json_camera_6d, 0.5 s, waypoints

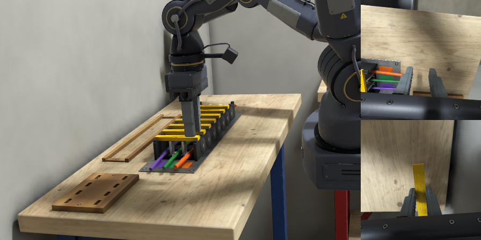R 33 -118 1932, 8 96 25, -97 2 25, 17. L 25 16 1129, 9 97 25, -31 26 -92, 29. Base. Camera 421, -8 -96 -25
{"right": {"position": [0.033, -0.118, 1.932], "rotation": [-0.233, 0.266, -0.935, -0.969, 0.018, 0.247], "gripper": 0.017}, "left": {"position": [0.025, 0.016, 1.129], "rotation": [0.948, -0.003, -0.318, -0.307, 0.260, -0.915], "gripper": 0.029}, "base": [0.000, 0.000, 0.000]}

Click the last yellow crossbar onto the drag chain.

{"right": {"position": [0.054, -0.129, 1.813], "rotation": [0.292, 0.195, -0.936, -0.955, 0.114, -0.274], "gripper": 0.000}, "left": {"position": [0.025, 0.017, 1.129], "rotation": [0.948, -0.003, -0.319, -0.307, 0.261, -0.915], "gripper": 0.029}, "base": [0.000, 0.000, 0.000]}
